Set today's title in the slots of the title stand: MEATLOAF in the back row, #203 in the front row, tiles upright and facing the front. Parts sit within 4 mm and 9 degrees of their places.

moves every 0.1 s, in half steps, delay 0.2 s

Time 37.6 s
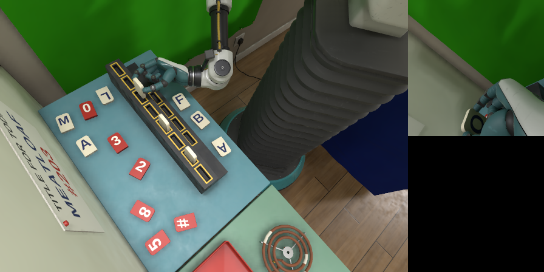C567 R470648350424503435435500576022t515521624i515571625m507545563r490543556l478542551e524601424

R500496494
hold
R500498496
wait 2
R502502498
R500508496500500498500
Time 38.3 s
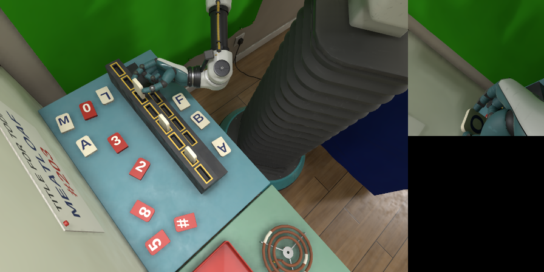C567 R470648350424503435435500576022t515521624i515571625m507545563r490543556l478542551e524601424

R500516496
R502520498
R504520498t500511498
R502516498
R502512498
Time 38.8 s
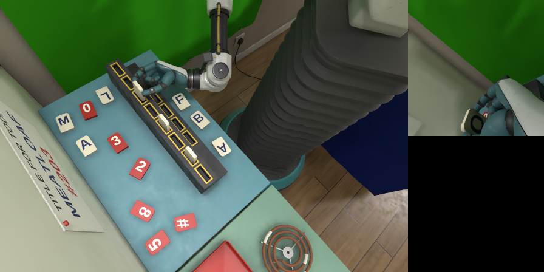C567 R469651349424504435435501576022t515521624i515571625m507545563r490543556l478542551e526604423

hold
R502500498
hold
hold
Rt500506499i501494499
Rt499500500i500499500
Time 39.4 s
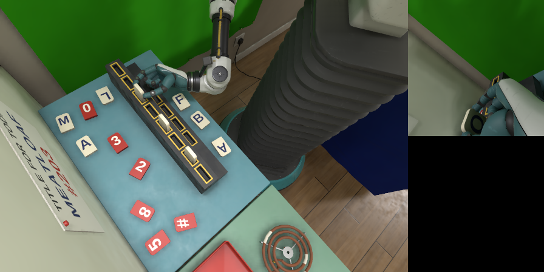C567 R469654350424504435435501576022t515521624i515571625m507545563r490543556l478542551e529607423

Rt500498500i500502500
Rt500496500i500504500
Rt500494500i500506500m500499503r500499502l500499501
Rt500496500m500499507r500497503l500500503
Ri500502500m500498507r500498506l500499503
Rm500500506r500499504l501497504
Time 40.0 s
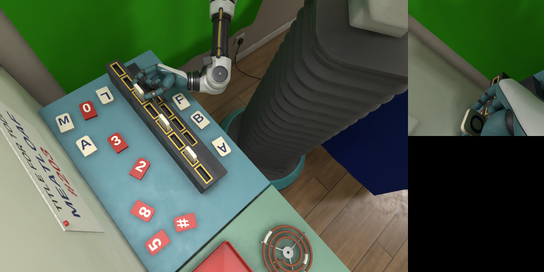C567 R469654350424504435435501576030t514516624i515577626m507544565r490542557l478541552e529607423

R512492503502500500500m500500505r500500503l501498504
R531480514506502498500r500500502l501499503
R551478512519502493500r500500502
R565488495535502487500r500500502l500500502
R568502477550502482500r500500502
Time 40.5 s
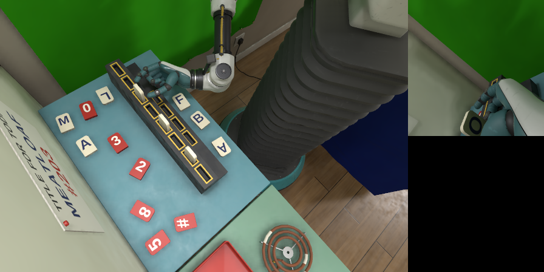C567 R473652351424507436435499576031t514515624i515578626m507543574r490540563l479539557e528605425

R565510467558500480500r500500502
R561514462560496478500
R557514460560492476500
R557516462560488476500
R557516462560484474500
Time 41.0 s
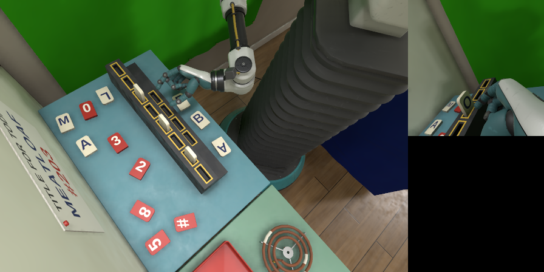C567 R489655346429546447433477571031t514515624i515578626m507543574r490540566l479539559e532608426

R557516464558480474500
R559516464558476474500
R561516464558472474500
R561514464558468472500
R563512465556464472500
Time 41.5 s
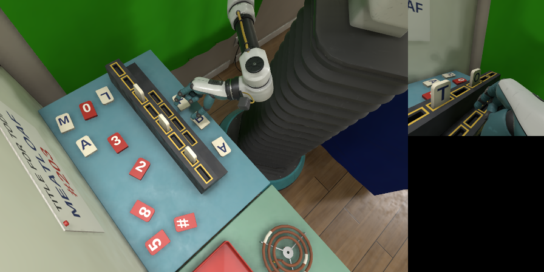C567 R504661338450581470417464543031t514515624i515578626m507543574r490540566l479539559e537614420

R565510465554460472500
R567510465552456472500
R567508463552452474500
R569508463550448474500
R571508463546444473500
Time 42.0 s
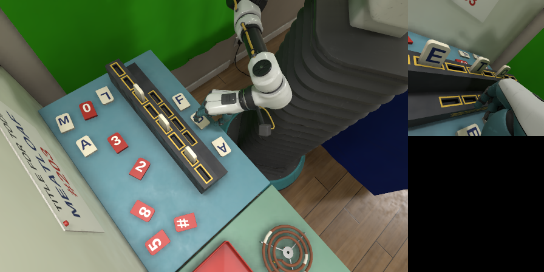C567 R520665331476597500403476498031t514515624i515578626m507543574r490540566l479539559e542621413

R567510465540444473500
R561514468534448476500
R548520476525460482500
R535526483515472487500
R521522490507484492500
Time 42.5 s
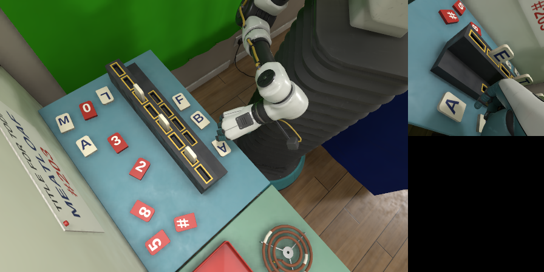C567 R537669324490596528413505451031t514515624i515578626m507543574r490540566l479539559e550627403

hold
R504500498
hold
hold
hold
hold
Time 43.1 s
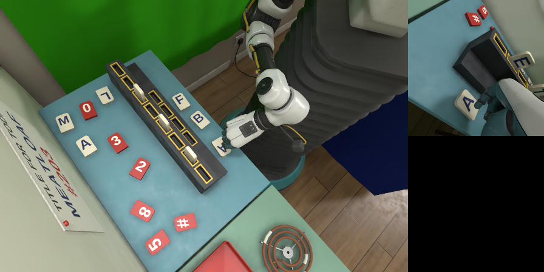C567 R540672322492595532418512443031t514515624i515578626m507543574r490540566l479539559e554629401

R502500500
hold
hold
R502498500
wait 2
R500512498
R498524498502500500500
R498526498
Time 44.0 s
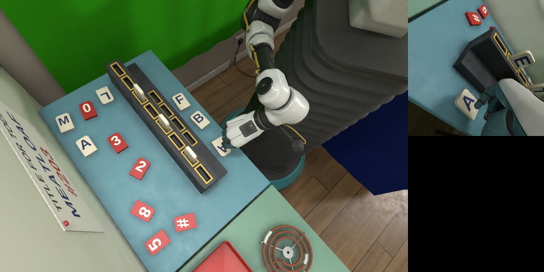C567 R540673322492595532418512443031t514515624i515578626m507543574r490540566l479539559e554629402

R498516498
R500508498
Ri501501500
R510504507
R517504511i502502500
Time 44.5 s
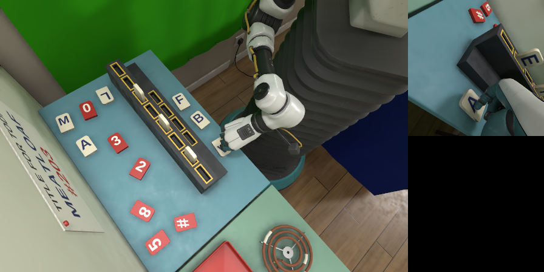C567 R539677322491594532418512444030t514515624i514577625m507543574r490540566l479539559e555629401

R521504516
R523504516
hold
R508502505i502497501
R498492498i502496501
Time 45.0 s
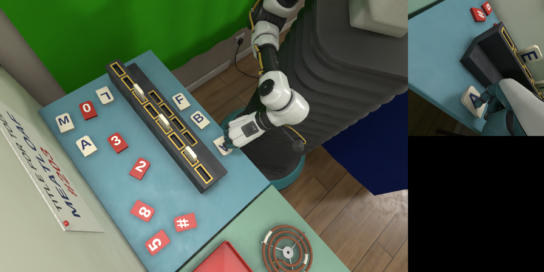C567 R542677324491594531418511444032t514515624i515581625m507543574r490540566l479539559e559629404

R492482493
R486482479498500504500i500498500
R482488467493500510500i499500500
R483494459491500513500i499501500
R485496461491500513500
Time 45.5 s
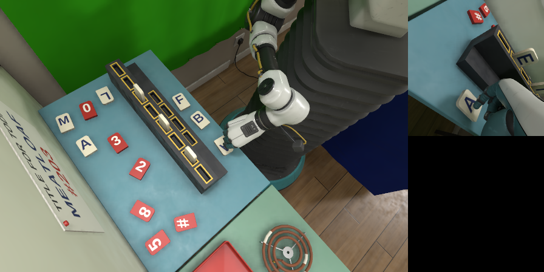C567 R541674322490595531418510443030t514515624i516577626m507543574r490540566l479539559e557629403

R490498473493500510500
hold
hold
hold
R500510498
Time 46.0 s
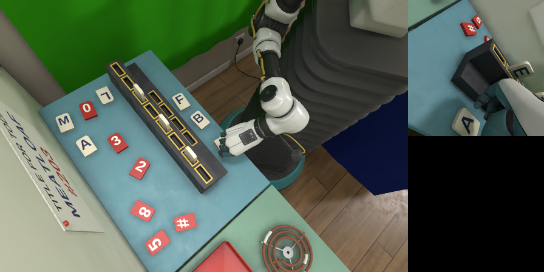C567 R537674316483595526418501443031t514515624i515578626m507543574r490540566l479539559e560631399

R500522496498500502500
R500526496
R502520498
R502510498
R502504498
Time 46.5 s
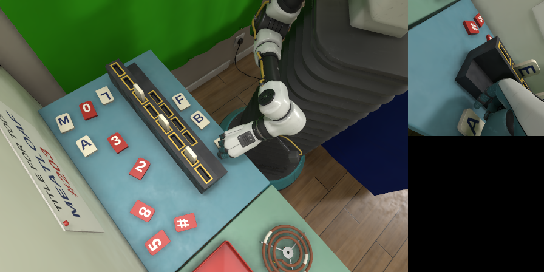C567 R537678315482595525418500443031t514515624i515578626m507543574r490540566l479539559e562631399

hold
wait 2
Rt501505500i500494500
hold
Rt500505500i499494499
Rt500504500i500493500
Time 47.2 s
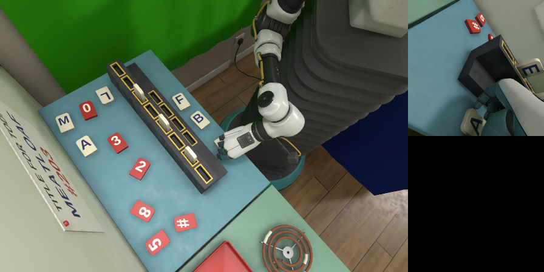C567 R537680315482595525418499443030t515515624i515578626m507543574r490540566l479539559e562631399

Rt500501500i500498500
Rt501505499i501494499m500500499r500500499
Rt501510498i501490497m500500497r500500497l501501498
Rt501512498i501489497
R500484500m500500497r500500497l501500497
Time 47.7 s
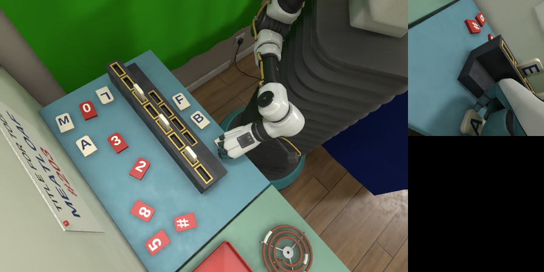C567 R537680315482595525418499443023t515519624i515571626m507543574r490540566l479539559e562631399

R498458502498504502500t500512498i501489498m500500497r500500497l500500498
R486432505485516507500m500500497l500500498
R467420510469536514500m500500497r500500497l500500498
R457424515456550519500
R453432516450556520500m500500497r500501497l500501498
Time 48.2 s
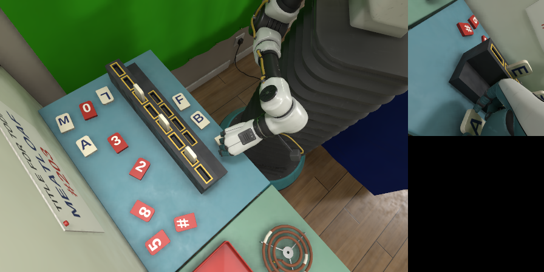C567 R536673316482596522415496447022t515520624i515570625m507544569r490540561l479540555e560631400

R457442517446556520500
R459448515445552518500m500500497l500501498
R461450513441550518500m500501498r500501498l500501498
R461454513439548517500
R461460513437546517500
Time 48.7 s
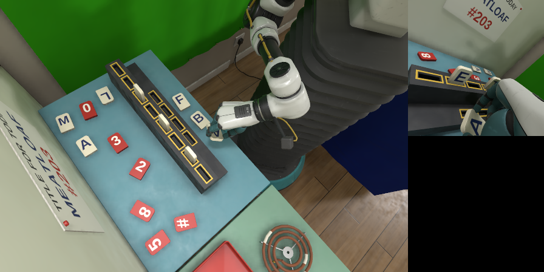C567 R524657319470595491405469497022t515520624i515570625m507544564r490541558l478541553e556628405

R461464511435542517500m500501499r499502499
R463468507434538519500
R464472503432534519500
R464480499435530517500
R460488495435526515500
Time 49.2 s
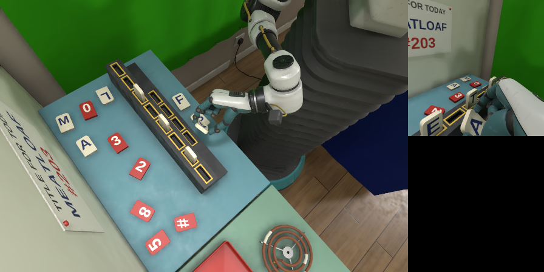C567 R513647321447574459418469549022t515520624i515570625m507545563r490543556l478541551e554627409

R461500487441520514500
R463510481449514512500
R469518480461508509500
R477522482476504504500
R487516487
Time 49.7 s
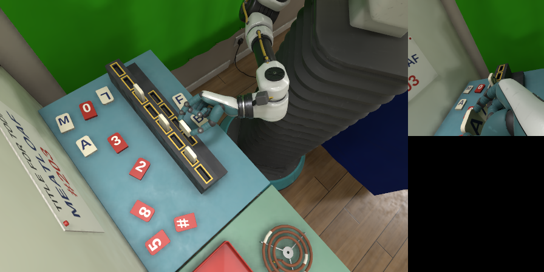C567 R503644318430539441433493574023t515520624i515570625m507545562r490543556l478541551e553627407

R495508492496500500500
R500500498
R502498500
hold
hold
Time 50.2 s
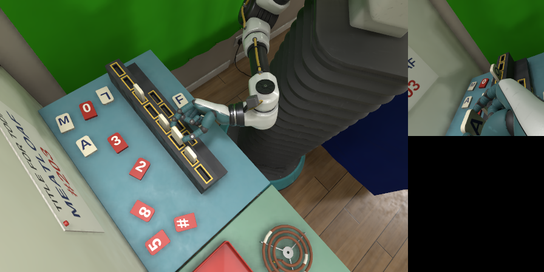C567 R499647316428531438435500576023t515520624i515570625m507545562r490543556l478541551e552627405

hold
hold
R502498498
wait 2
R502504498
R500510498
R500516498
R502518498
R502520498
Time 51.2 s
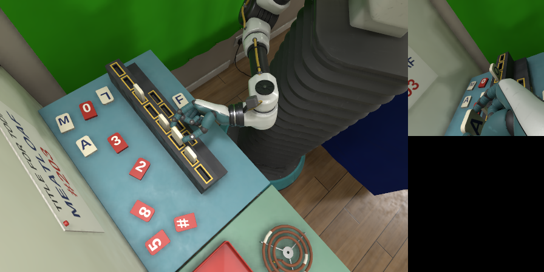C567 R499648316428531438435500576023t515520624i515570625m507545562r490543556l478541551e553627405

R502518498
R502512498
hold
hold
Rt500509498i501491498
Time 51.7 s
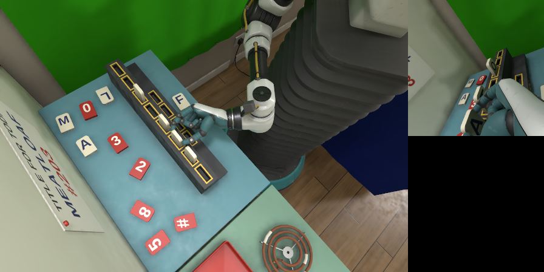C567 R499653315428531438435500576023t515520624i515570625m507545562r490543556l478541551e555628404

Rt500503500i501497500
Rt500499500i500501500
Rt500497500i500503500
Rt500496500i500504500
hold
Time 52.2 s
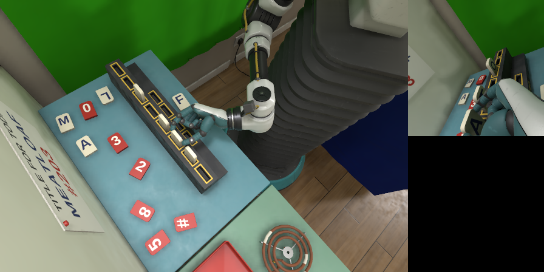C567 R499654316428531438435500576024t515519624i515571626m507545562r490543556l478541551e555628404

Rt500499500i500503500m500499503r500498502l500499501
Rm500498507r500499504l501497503
R504496500498498500500t500501500m500498507r500497505l501498505
R514482507498498502500m499499507r500499506l501499503
R521462512497496508500m499500505r500500504l500500502
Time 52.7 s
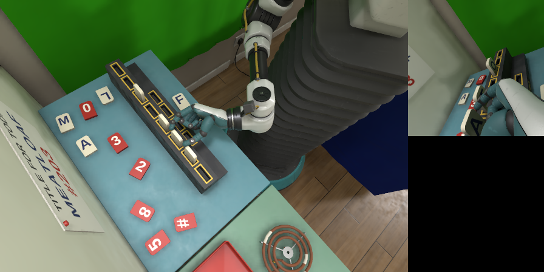C567 R499654315428531438435500576029t515516624i515576626m507544566r490541558l478540552e555628404

R515434491497486520500r500501503l500500502
R499412464496476532500m500501502r500500502
R488400441495470540500r500500502l501500502
R487402433495470544500r500500502
R492402425497468546500l500500502
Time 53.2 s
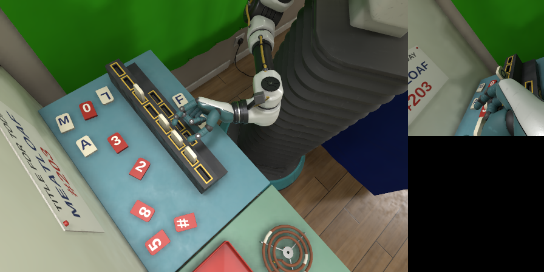C567 R501644315430524432430496571028t515517624i515577626m506543573r490541564l478539557e555627408

R498404422498466548500
R506408418502466550500l500500501
R510414415506466553500
R515422409510466555500
R519428403514464557500
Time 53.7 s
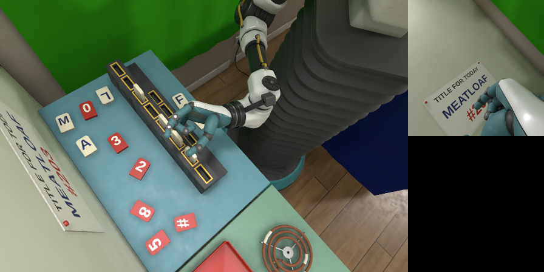C567 R499620297447498415420469551028t515517624i515577626m506544574r490541566l478539559e549626403

R520442397522466558500
R518456395528468558500
R511474405528474550500
R506490420527480540500
R500498442524486530500
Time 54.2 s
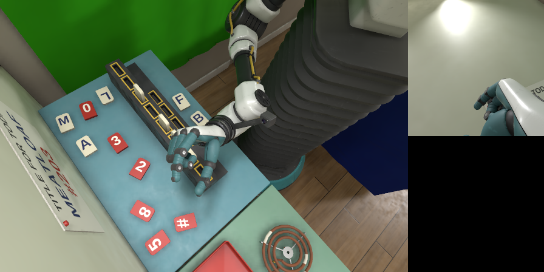C567 R504601270480493402437424518028t515517624i515577626m506544574r490541566l478539560e541625391

R499502460518492521500
R500500480509496511500
hold
hold
hold
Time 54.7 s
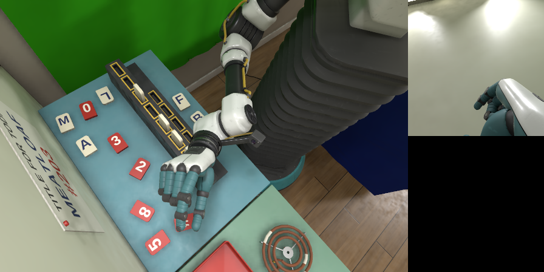C567 R505601257491507401456410498028t515517624i515577626m506544574r490541566l478539560e537623382

hold
hold
R504496502
hold
hold
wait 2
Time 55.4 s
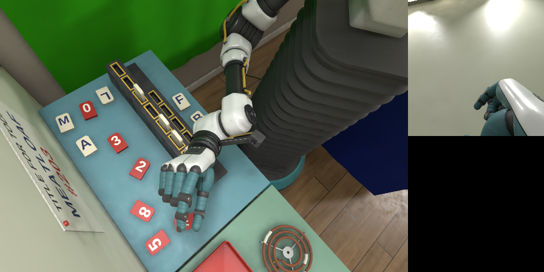C567 R505601256492507401456410497028t515517624i515577626m506544574r490541566l478539560e537623382

B500501494
B501503482
B502505469
B503507457
B503509446
B504510437
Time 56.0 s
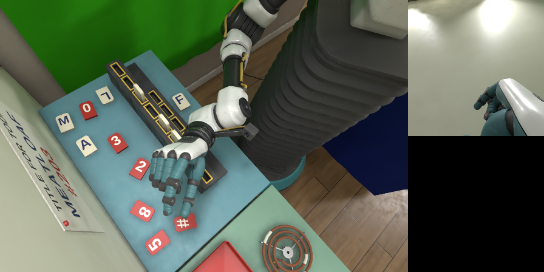C567 R498601263485507401456410500028t515517624i515577626m506544574r490541566l478539560e539623386

B504511431
B505513425
B505513423
B505513423
B505512424
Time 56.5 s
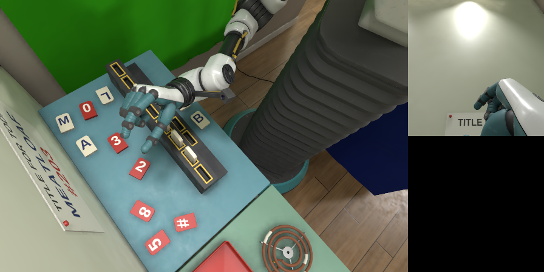C567 R479601294462507408458410511028t515517624i515577626m506544574r490541566l478539560e547623402

B505511428
B504511434
B503510443
B503508453
B502505465
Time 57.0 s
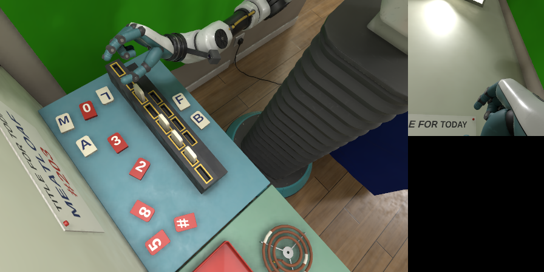C567 R467601330439507421462410521028t515517624i515577626m506544574r490541566l478539560e561623417

B501503478
hold
hold
hold
hold
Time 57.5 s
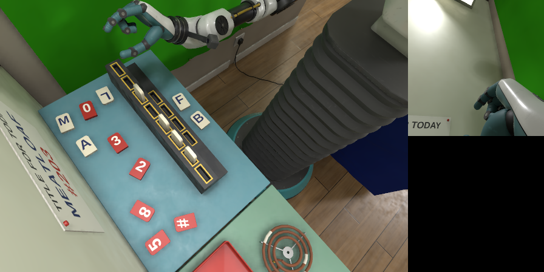C567 R465601344432507427464410525028t515517624i515577626m506544574r490541566l478539560e568623423

hold
R502500498
R502512498e498514502
R502530500e498532504
R502550500e500548502
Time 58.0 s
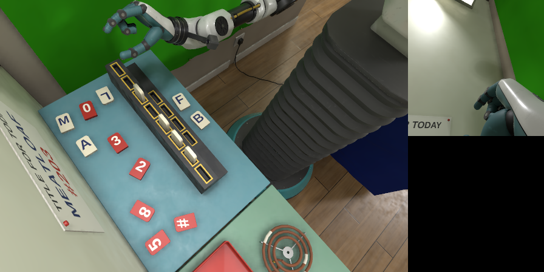C567 R465602343432507427464410525028t515517624i515577626m506544574r490541566l478539560e568623422

R500558498e502554496
R500552498e500552498
R502546498e498548504
R502540498e493544508
R502540498e493544510
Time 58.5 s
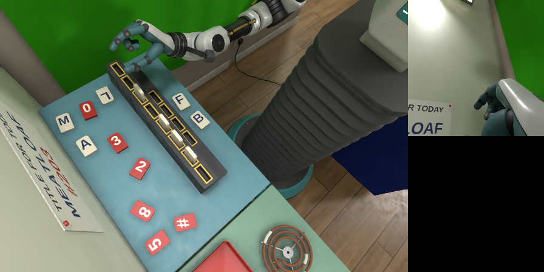C567 R465614343432507427464410525028t515517624i515577626m506544574r490541566l478539560e569634421

R502530498e487538517
R502514500e487524517
hold
hold
hold
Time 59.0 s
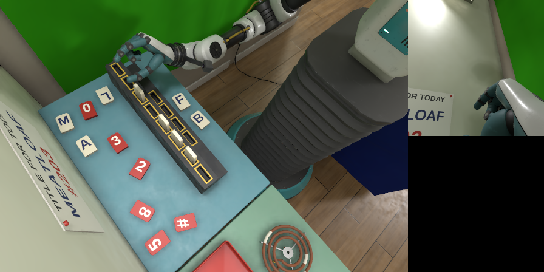C567 R464623343432507427464410525028t515517624i515577626m506544574r490541566l478539560e567645424

hold
hold
R483510487516496501500
R462522473532492500500
R437540463548490498500
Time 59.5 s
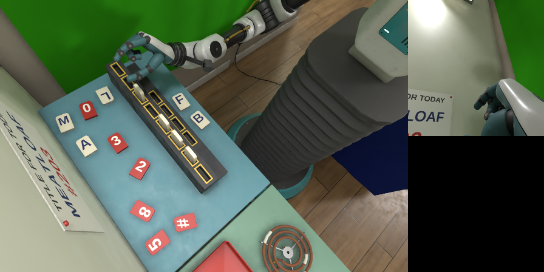C567 R465623343432507427464410525028t515517624i515577626m506544574r490541566l478539560e567645424

R422558464557490490500
R414570471563492483500
R413574483564494477500
R414580498565498469500
R419576510563502463500
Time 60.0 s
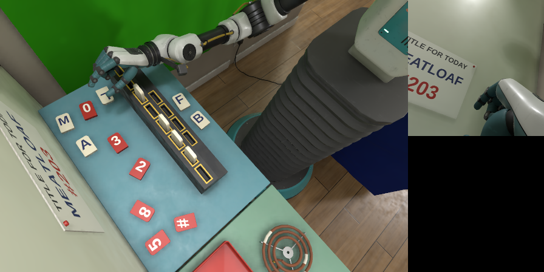C567 R449635336439539431459410485028t515517624i515577626m506544574r490541566l478539560e556641415

R430572523561508456500
R443568532560512452500
R463562539554514450500
R481556543550514452500
R495550538539512461500
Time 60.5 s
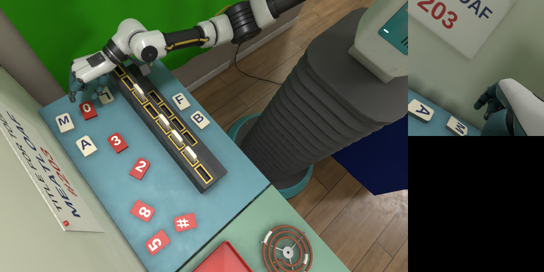C567 R429659342463588469431452446028t515517624i515577626m506544574r490541566l478539560e541631397

R504544530528508472500
R509538519517504483500
R509526509511502491500
R508514501
R504502500
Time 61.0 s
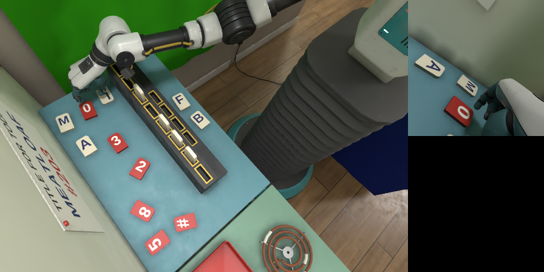C567 R429672350488599495418487444028t515517624i515577626m506544574r490541566l478539560e532618385

hold
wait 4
R504494502
hold
hold
hold
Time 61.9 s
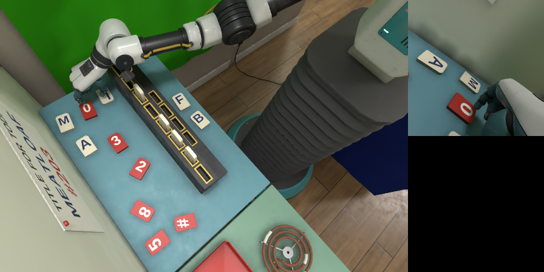C567 R429673350489599497418489444028t515517624i515577626m506544574r490541566l478539560e531617383

R505508508500502502500
R505518516
R505520514
R504512506
hold
R506502498
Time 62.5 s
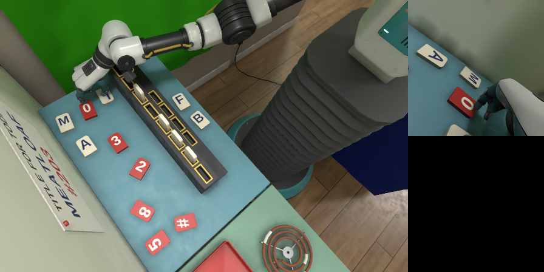C567 R429676352488599497418488444028t515517624i515577626m506544574r490541566l478539560e532618385

R505502490
R501502482498500500500t501500500
R500502476
R502502476
R503502482
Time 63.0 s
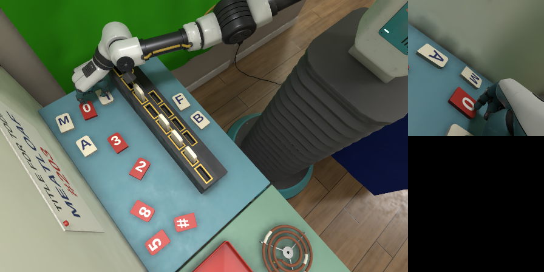C567 R429677352488599497418488444029t514516624i515577626m506544574r490541566l478539560e531615382

R507500490t503501501
R508490503
R511480511500500500500
R523478514504500496500
R537486509507500490500t499500500
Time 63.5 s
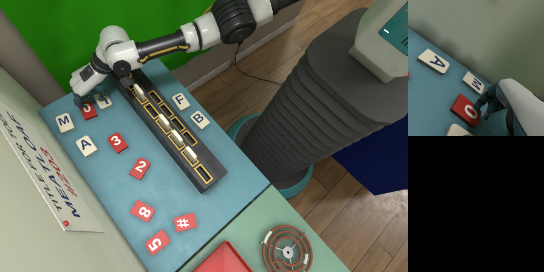C567 R428676348488599496418488445028t514517624i515577626m506544574r490541566l478539560e530613380

R546494505509500487500
R544496503509500487500
R530496502507500490500
hold
hold
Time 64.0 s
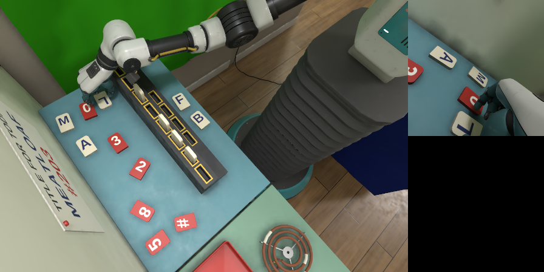C567 R436674351496600502417497444028t515517625i515577626m506544574r490541566l478539560e535622385

hold
R500500494
R499506488500502498500
R501512490
R502514496
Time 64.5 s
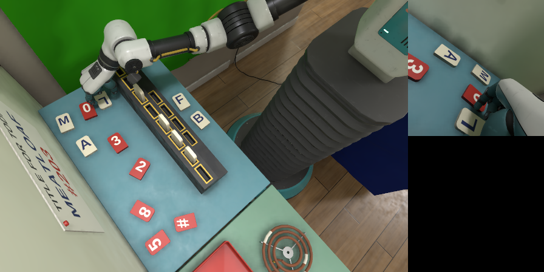C567 R437675351498600503417500444028t515517625i515577626m506544574r490541566l478539560e535622385

R504516502
R504512500
R504508500
hold
hold
